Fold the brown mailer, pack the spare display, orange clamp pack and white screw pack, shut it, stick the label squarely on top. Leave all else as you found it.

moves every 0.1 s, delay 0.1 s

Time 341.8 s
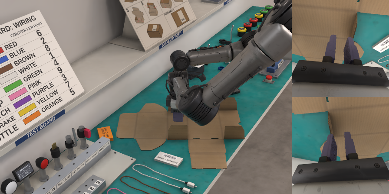C530 R523734640499600500517500401023e606679655 L518735601500600502476502403029e528669522

R539501505502470501540 L515504512499530500500
R538500504501469501540 L514504513499530500500
R539500504501469501540 L515504512499530500500
R539501504501470501540 L515505512500530500500
R538501504501470501500 L515505513500530500500
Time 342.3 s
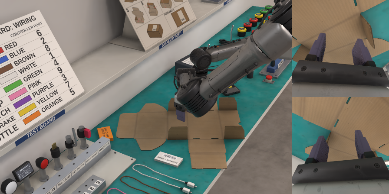C530 R545734643496600502568505427068e624674671 L526737607500600500427500432059e528667530

R538500504501470501500 L514505513500529500500
R538500504501470501500 L514504513500529500500e500494516
R539501504501470501500 L515504512500530500500e500493516
R537501504501471501500 L514504512500529500500
R530500503501477501500 L512504510500523500500
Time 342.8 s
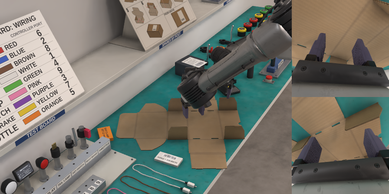C530 R563734645492600501595508471094e637667681 L533740613500600500403500477059e529665537

R521500502501484500500 L508503507500517500500
R510500501500491500500 L503501503500509500500
R503500500
hold
hold
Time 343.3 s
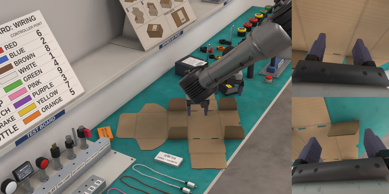C530 R573734646491600500600509497094e643661686 L537741617500600500400500503059e530664541

L501512500
R500502501 L501523500
R501514501 L502528500
R501525500 L501526500500501500500
R500530499 L500520499
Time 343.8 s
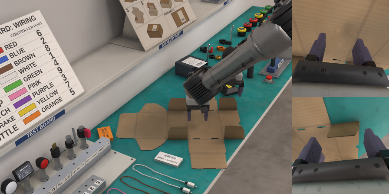C530 R574736646491600500600509497094e643661685 L537749617500600500400500503059e534666544

R500528499 L500513500
R498518500 L502511499
R496506500 L504510498
R494499500 L504509497
R494497500
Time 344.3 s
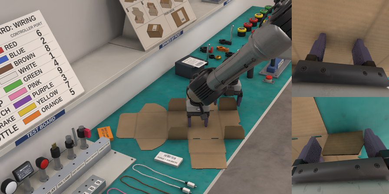C530 R573748646492600500600508497094e641666681 L538755617500600500400500504059e539668546

R492495500
R490493500
R488490500
R486488500
R484487501
